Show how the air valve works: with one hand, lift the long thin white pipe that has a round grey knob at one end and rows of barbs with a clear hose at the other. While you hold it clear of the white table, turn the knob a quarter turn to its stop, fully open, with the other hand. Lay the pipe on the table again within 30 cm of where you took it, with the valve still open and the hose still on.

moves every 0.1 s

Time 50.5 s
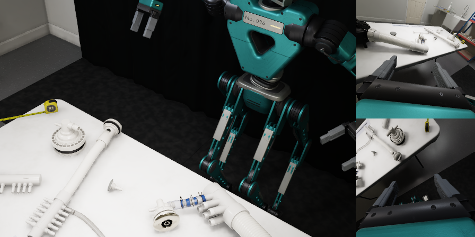C539 R474684595465585460449519584094e513640688 L616702454412538473467492594094e693707532

R500500500500500500468 L500500500500500500460
R499501497500499500500 L497501502499500500460
R498503491500498501500 L492501504497501500460
R495507481499496503500 L482503509492502500460
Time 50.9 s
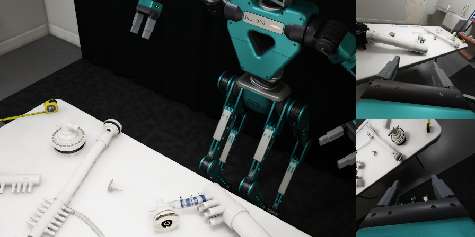C539 R473685592465585459447518583075e511640687 L613702456411537472468495595076e692708533

R492511470499494504500 L472506514488503500460
R489515462499492505500 L466507518485505500460
R487517456499491506500 L465507519483505500500
R488518453499490507500 L467506519482505500500
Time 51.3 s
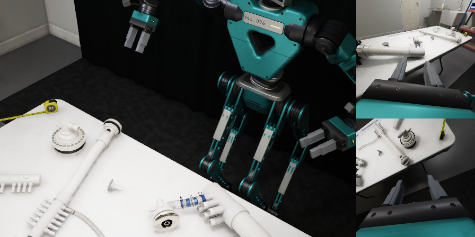C539 R468692575464581454436514575062e493650676 L598705464409529470475518595040e689713537

R488518453500490507500 L468506518482505500500
R487518453500490507500 L470506517482505500500
R487519453501491507500e479551452 L473505517482506500500
R488519454502491507500 L475505516482506500500
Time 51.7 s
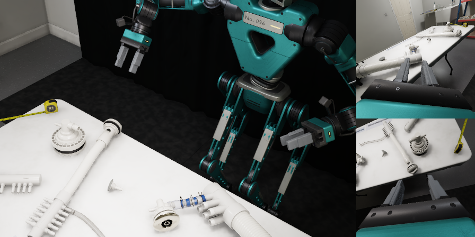C539 R462700555463578450425506565062e478675656 L586708472407521471482544588032e684719540

R488519454503490508500 L477505515482505500500
R488520454503490508500 L479504515482505499500
R488520454503490508500 L480504515482505499500
R488520455504490508500 L481504514483506500500
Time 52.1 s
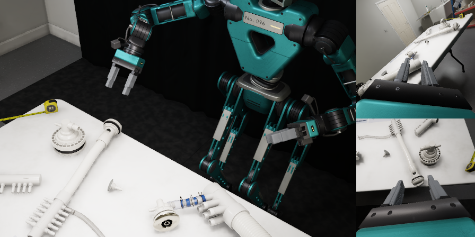C539 R456709534462577449416494553062e475688635 L576710479405513473488567574032e680723543

R487521455505491508500 L482504513483506500500
R487521455505491508500 L483503513482505500500
R487521456506491508500 L484503513482505500500
R488520459506491508500 L485503513482505500500
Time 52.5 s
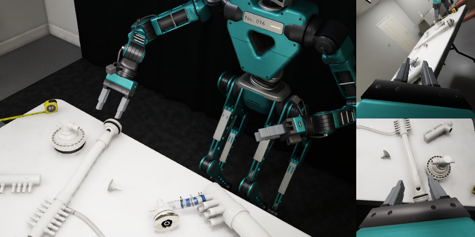C539 R450719515460578451411480540062e476692616 L569711484403506478493584554032e676726544

R489518462506492507500 L486504512482505500500
R491513471504494506500 L487503511483505500500
R493508481502496504500 L488502511484505500500
R496504491501498502500 L491502509487504499500
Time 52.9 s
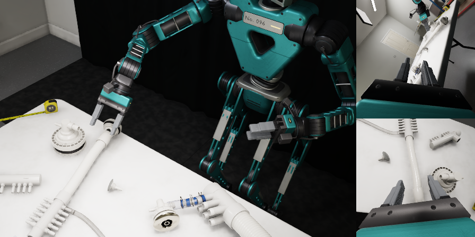C539 R447724504459578453410471532062e479692603 L563712490401501485496595532032e672729545

R498501497 L495502505492503499500
L497501503496502500500
hold
hold
hold
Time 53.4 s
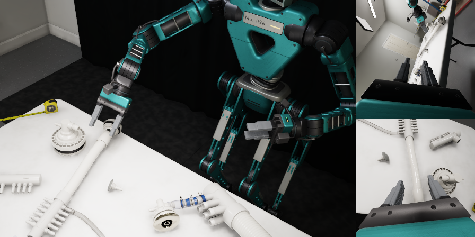C539 R447725503458578452410471532062e479692602 L562713491401500487497596526032e671729545

R498504498
R496509496
R494516492
R491523489
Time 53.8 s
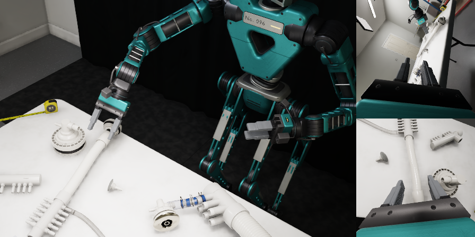C539 R445728502459578452410471532062e480693600 L562713491401500487497596526032e671729545

R489529485e508501483
R487531484e508497478
R487527484e508492478
R489523486e506487478
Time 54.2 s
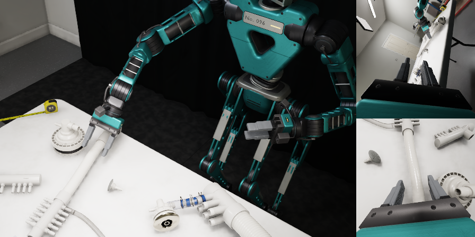C539 R440741495459578453410471531062e484692591 L562713491401500487497596526032e671729545

R492516490e504486481
R493510493e504487485
R495505496e502490488
R497503498e501494494
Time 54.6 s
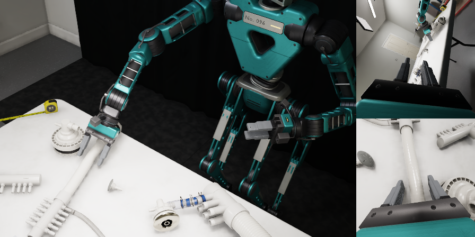C539 R436747492458578452410471532062e486686584 L562713491401500487497596526032e671729545

Re500496497
hold
hold
hold
R500500500500500500460
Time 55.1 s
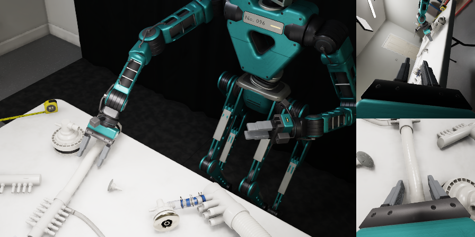C539 R436747491459578452410471532062e486685583 L562713491401500487497596526032e671729545

R500500500500500500460
R500500500500500500460
R500500500500500500460
R500500500500500500460
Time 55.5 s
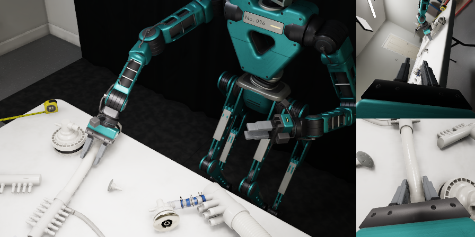C539 R436747491459577452410471532034e486685583 L562713491401500487497596526032e671729545

R500500500500500500466
R500500500500500500500
hold
hold
R500494500500501500500
